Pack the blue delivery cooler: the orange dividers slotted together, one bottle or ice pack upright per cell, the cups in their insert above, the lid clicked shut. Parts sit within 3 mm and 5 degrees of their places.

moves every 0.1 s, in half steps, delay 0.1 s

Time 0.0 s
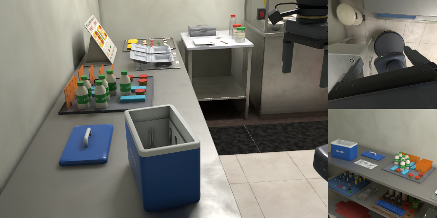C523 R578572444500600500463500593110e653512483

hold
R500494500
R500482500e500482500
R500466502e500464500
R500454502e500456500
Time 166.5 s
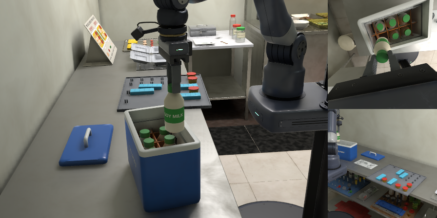C523 R503582463500600500477500597031e565509519

hold
hold
R502526509
R501554513498500500500
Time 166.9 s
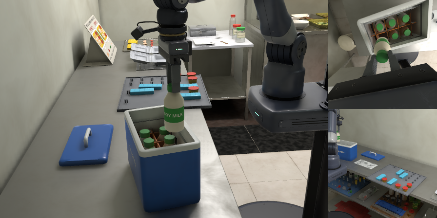C523 R503583463500600500477500597031e565509520

R502576511
R501582504
R502590500
R502588500
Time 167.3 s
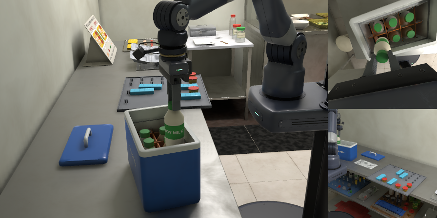C523 R503600465500600500477500597031e561512517

R502588502
R502586502
R503570503
R503552503
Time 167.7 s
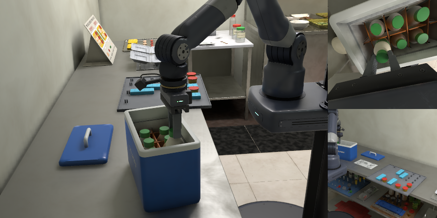C523 R503620465500600500477500597031e557518513

R502536502
R502528502
R502514502
hold
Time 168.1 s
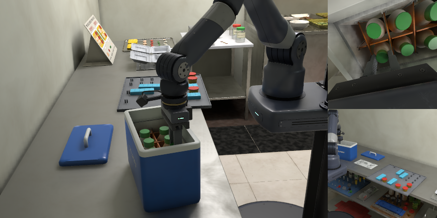C523 R503628465500600500477500597031e555520511

hold
hold
R502498500500498500513
hold
R502498502500500500500
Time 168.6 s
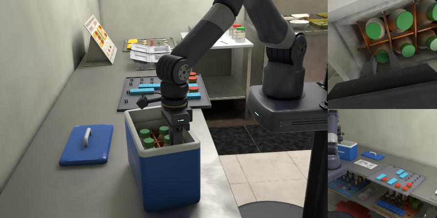C523 R504628464500600500476500597042e555521511

hold
R502484502
R502458502
R502436502
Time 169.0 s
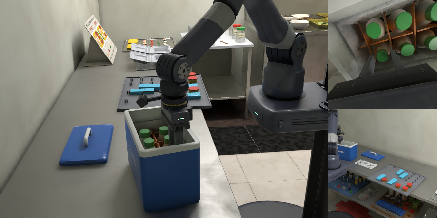C523 R504624465500600500476500597044e556519512

R502426502
R503428517
R503432544501502496500
R504446575499504494500
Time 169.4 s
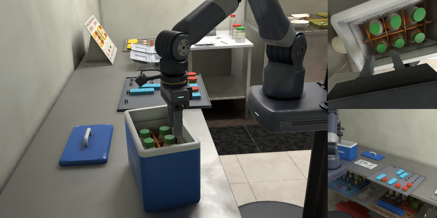C523 R504609469501600500477500597044e560512518

R506470597500504492500
R505488610502504492500
R504498613501504494500
R507504612501504494500
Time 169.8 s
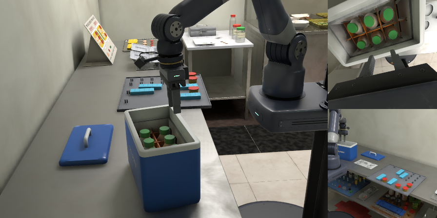C523 R504605490506600500480502598044e563505530

R507508612501504494500
R505510611501504494500
R505510611501504494500
R505512611501502494500
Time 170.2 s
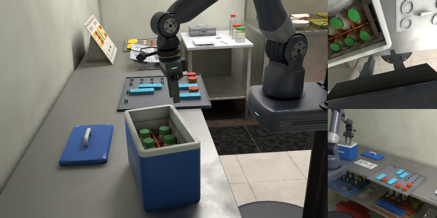C523 R506608514511599499483502598044e564501541

R505514610501502496500
R505516611501504496500
R505518611503504495500
R506518608503502495500
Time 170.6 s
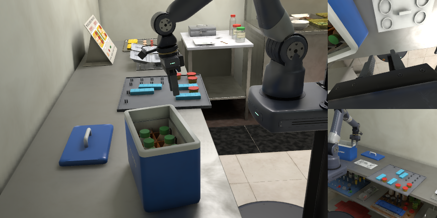C523 R507611538514599499485503599044e563500550

R505518610501502494500
R506518608501504496500
R505520610503504497500
R505520610503502497500
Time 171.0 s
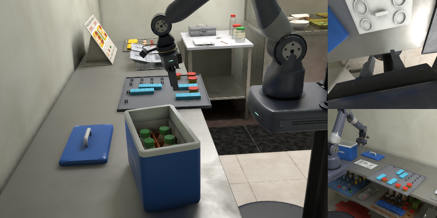C523 R508615561518598500488503599044e560502559

R505520610501502494500
R506520608501502494500
R506522608503502497500
R504522607503504497500
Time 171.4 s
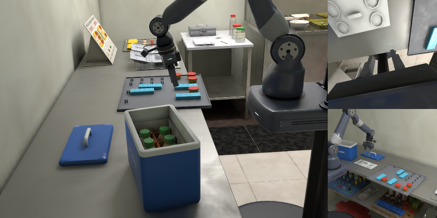C523 R509620584522598500489503599044e556505570

R505522610501504494500
R506522608501502494500
R506522608503502497500
R506522608503504497500
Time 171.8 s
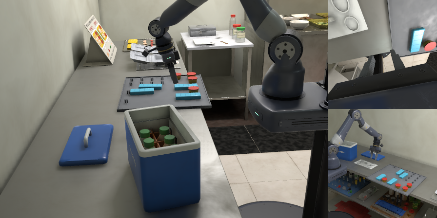C523 R509625608525597499492503600044e552512582

R506522606503504495500
R504524605503502495500
R506524608501502494500
R506524606501502494500
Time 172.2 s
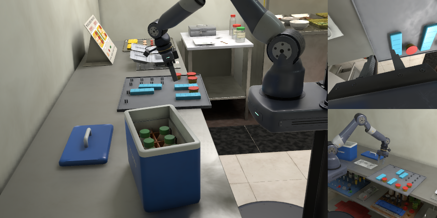C523 R510630631529596500494502600044e548521595

R506526606503504497500
R504528603503504497500
R506530606503502495500
R506532604503502495500
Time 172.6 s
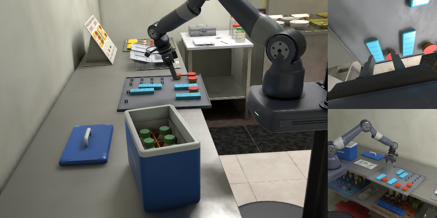C523 R511637654533594500497501600044e546535608

R507536602503504495500
R506538585501504494500
R503538560501502494500
R503526533503502497500
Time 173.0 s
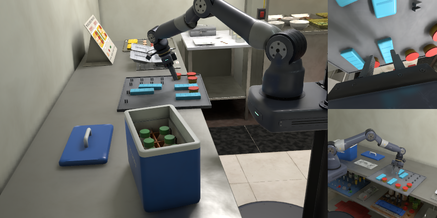C523 R512645672537593499499501600044e544553619

R502510511
hold
R500498498
hold
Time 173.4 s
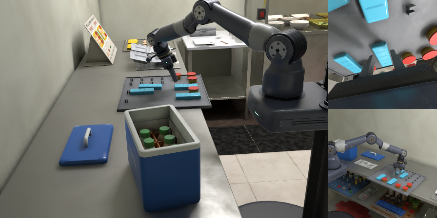C523 R512647674538593500500500600044e544556620

hold
hold
hold
R501498494
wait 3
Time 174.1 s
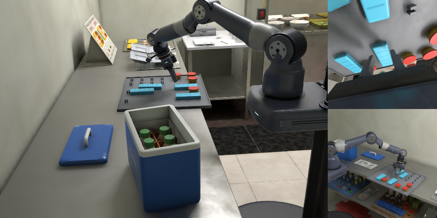C523 R512647673538593500500500600044e544555619

R501522494500500500512
R502542490
R504550493
R502538498
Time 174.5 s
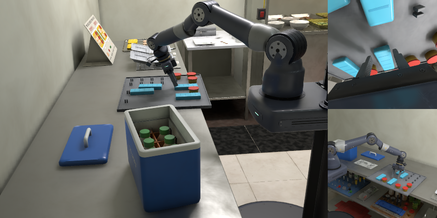C523 R513654672538592500500500600056e543559620

R502522498
R500506498
hold
hold
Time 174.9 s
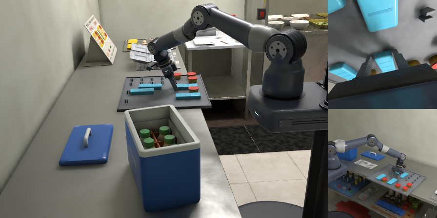C523 R513657672538593500500500600056e543561620

R502496498500500500488
hold
hold
hold
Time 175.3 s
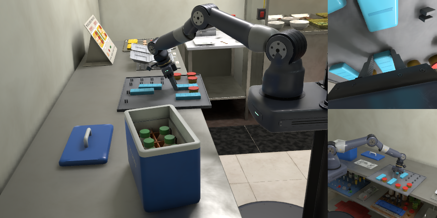C523 R513657672538593500500500600046e543561620

R500494498
R499472494498496502497
R499444484495490503500
R495430456491482504500
R491428428487474503500
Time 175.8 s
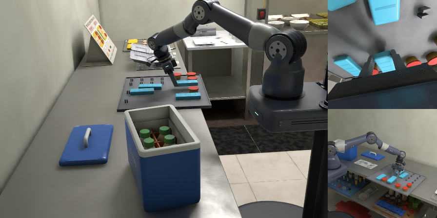C523 R512647668536593499492504600046e544551617

R488436412487472505500
R490444406487474505500
R489450399487476505500
R487454399487476505500
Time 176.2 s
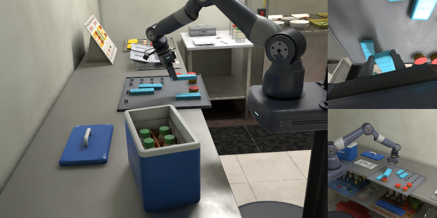C523 R509635648533594497473513595046e545533606

R487458399489476506500
R487460399489476506500
R485460397489476506500
R487462397489478506500
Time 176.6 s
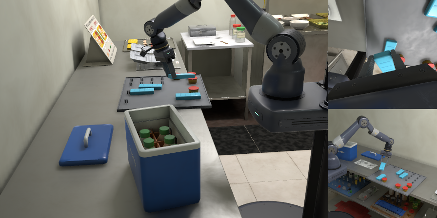C523 R506627627529596495455518587046e547521594

R488464395489478506500
R487466397489478506500
R485466397491476506500
R486466395491476506500
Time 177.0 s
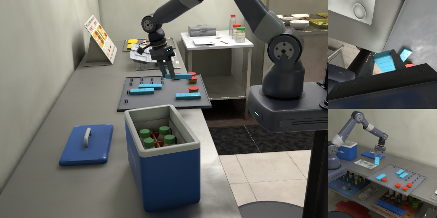C523 R503620604526596492440522577046e550513582

R486468395491478506500
R487470397491478506500
R488470395491478506500
R488470395491478506500
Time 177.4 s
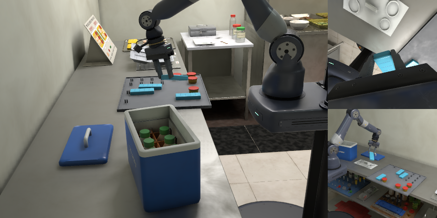C523 R499613581523597490427524564046e553507570

R487470397491478506500
R487470397491478506500
R486470395492478507500
R486470395492476509500
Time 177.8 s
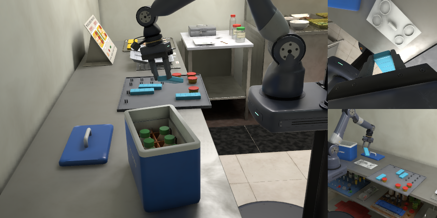C523 R496607559520597488416523549046e556505561

R487472397492476509500
R488470395492476509500
R488472395492478507500
R487474397492478507500
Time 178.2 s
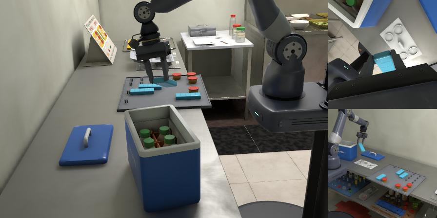C523 R493601536516598486407520532046e558504552

R485474397492476509500
R486474395492474510500
R488476395492474510500
R488476395492474509500
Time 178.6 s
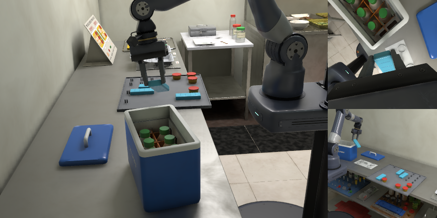C523 R490596513512598483402515513046e557505544

R487478397492474509500
R486480395492472510500
R486486395493470513500
R488494403493470513500
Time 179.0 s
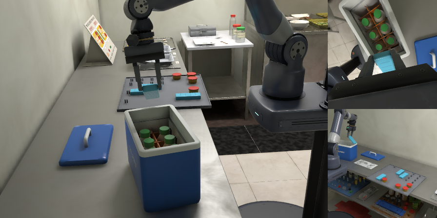C523 R486592490509598481401508492046e554509534

R493504429494474511500
R496510460494480509500
R499508487497488505500
hold
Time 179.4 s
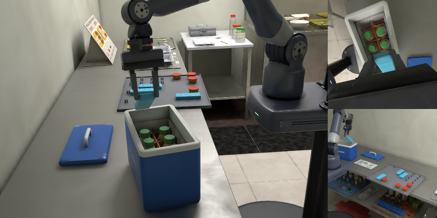C523 R485594479506597478403501476046e553512529

hold
hold
R502496502
R501502504
R499524512498502502500
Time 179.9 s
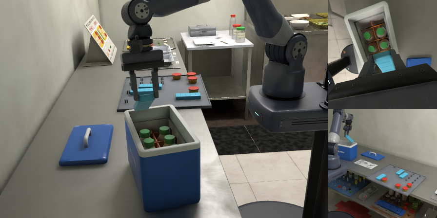C523 R485595479506597478403501476046e553512530

R497542522
R495530534502502500500
R493504543508502502500
R491476551513502505500
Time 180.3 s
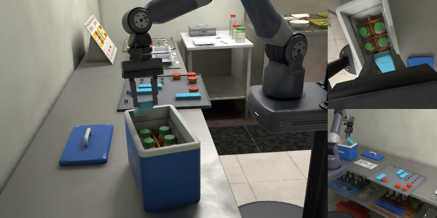C523 R483600485505598480403500477046e552512531

R490458555518500504500
R489454559520500504500
R489462561520500504500
R489472561520500504500
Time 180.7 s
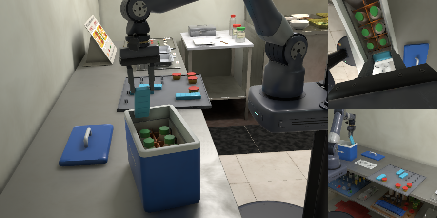C523 R481592497502600493403500478046e554509534

R488480555516500503500
R493492533509500504500
R499500514
R505506495502500500500
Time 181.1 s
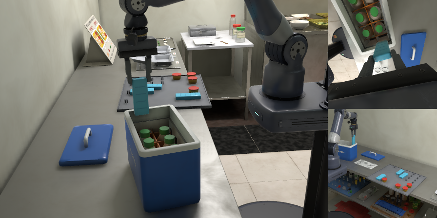C523 R479590505500600500403500478046e554509536

R505508485
hold
R503500497
hold
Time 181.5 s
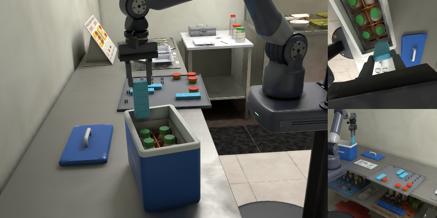C523 R479592502500600501403500478046e554509535

hold
hold
R503496503
R503498505
R503498505
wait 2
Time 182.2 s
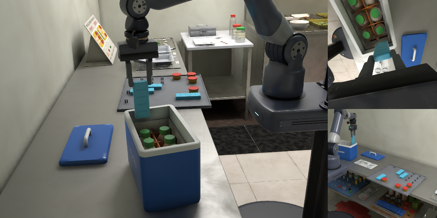C523 R479592503500600501403500478046e554509535

R502522498502500502500
R501548496505502503500
R501566496
R500572500502502502500
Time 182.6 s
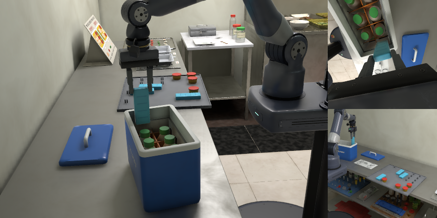C523 R479601502499600503402500478046e552511533

R502576502
R505576503500500502500
R506574501499498504500
R506570501499500504500
